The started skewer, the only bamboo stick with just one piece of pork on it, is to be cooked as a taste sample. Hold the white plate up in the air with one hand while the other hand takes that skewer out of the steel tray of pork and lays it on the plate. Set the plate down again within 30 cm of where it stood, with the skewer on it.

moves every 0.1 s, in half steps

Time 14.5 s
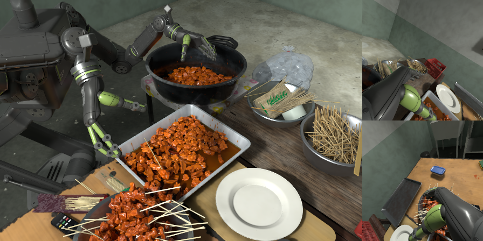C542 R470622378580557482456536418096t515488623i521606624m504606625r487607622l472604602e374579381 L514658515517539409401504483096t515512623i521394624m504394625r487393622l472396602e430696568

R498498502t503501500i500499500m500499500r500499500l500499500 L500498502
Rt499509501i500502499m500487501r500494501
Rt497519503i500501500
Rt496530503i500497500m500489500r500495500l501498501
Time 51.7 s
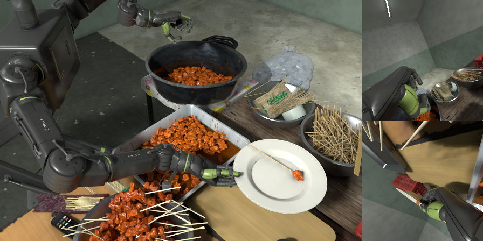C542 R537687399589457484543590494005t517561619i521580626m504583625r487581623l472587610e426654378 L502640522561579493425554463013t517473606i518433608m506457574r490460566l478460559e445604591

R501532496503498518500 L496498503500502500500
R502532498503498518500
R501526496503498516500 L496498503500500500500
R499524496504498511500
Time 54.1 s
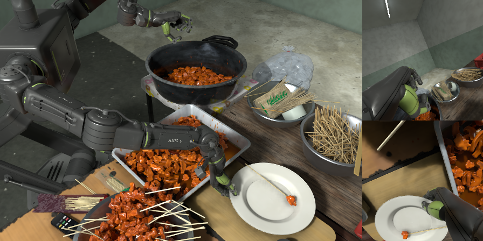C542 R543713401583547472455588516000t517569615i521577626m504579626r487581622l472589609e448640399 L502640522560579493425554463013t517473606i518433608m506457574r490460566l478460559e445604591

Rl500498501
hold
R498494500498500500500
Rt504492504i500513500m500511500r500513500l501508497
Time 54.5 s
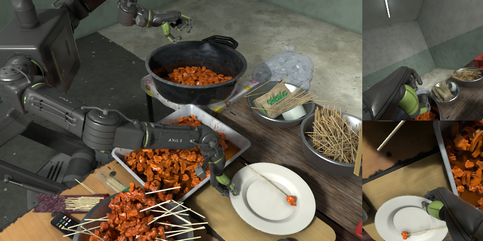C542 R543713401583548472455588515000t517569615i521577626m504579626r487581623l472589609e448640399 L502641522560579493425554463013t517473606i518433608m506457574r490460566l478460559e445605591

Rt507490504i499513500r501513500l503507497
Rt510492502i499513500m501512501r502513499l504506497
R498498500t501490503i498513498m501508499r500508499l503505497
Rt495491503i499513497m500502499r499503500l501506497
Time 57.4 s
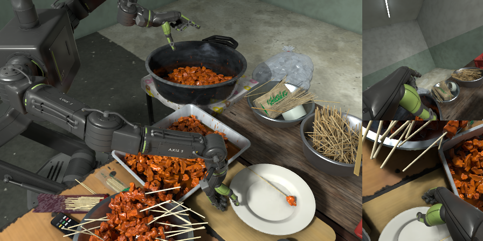C542 R536714390569568475437574525041t515537624i521595625m504591625r487595622l472604602e448643400 L502641522560579493425554463071t516511623i515395624m506457574r490460566l478460559e445605591

R487472486503502507500
R485446486501502506500
R484420491
R480404493500498500500e479444461
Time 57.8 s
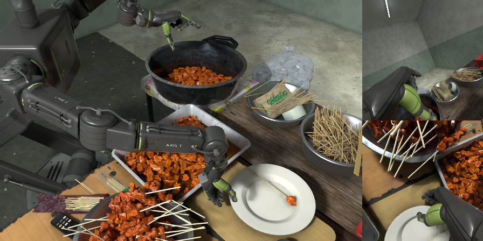C542 R533701387567570476435571526041t515537624i521595625m504591625r487595622l472604602e446637396 L502640522560579493425554463072t515513623i515394624m506457574r490460566l478460559e445605591

R479402508497494494500e468438457
R477404520496492491500e461442456
R473408531494490487500
R474412535493490485500
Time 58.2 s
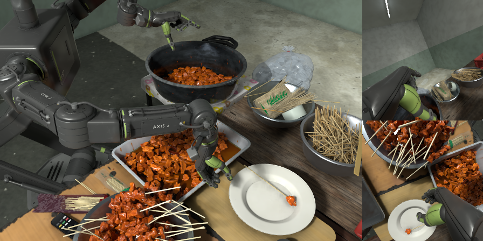C542 R528681392574564478439577520041t515537624i521595625m504591625r487595622l472604602e439625387 L502640522560579493425554463072t515513623i515394624m506457574r490460566l478460559e445605591

R478428533494490487500
R482444526496492491500
R487458519497494494500
R492470512497496496500
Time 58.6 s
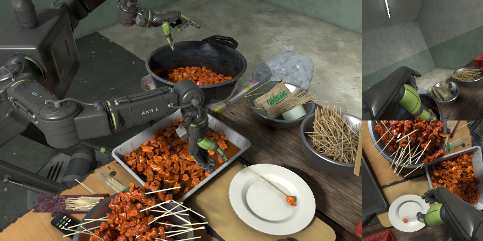C542 R525670397579558480443581514041t515537624i521595625m504591625r487595622l472604602e433620382 L502640522560579493425554463072t515513623i515394624m506457574r490460566l478460559e445605591

R495484507
hold
hold
hold
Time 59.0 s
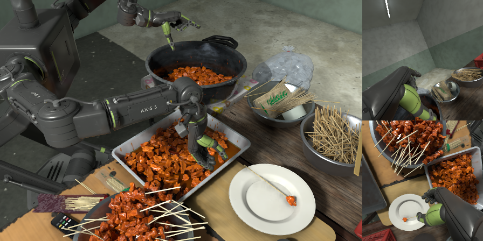C542 R525669398579558480444582513041t515537624i521595625m504591625r487595622l472604602e433619382 L502641522560579493425554463072t515513623i515394624m506457574r490460566l478460559e445605591

hold
hold
hold
hold
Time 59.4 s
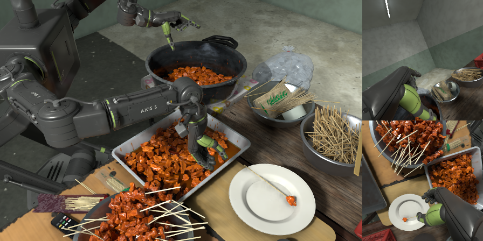C542 R525669398579558480444582513041t515537624i521595625m504591625r487595622l472604602e433619382 L502640522560579493425554463072t515513623i515394624m506457574r490460566l478460559e445605591

hold
hold
hold
hold
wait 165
done
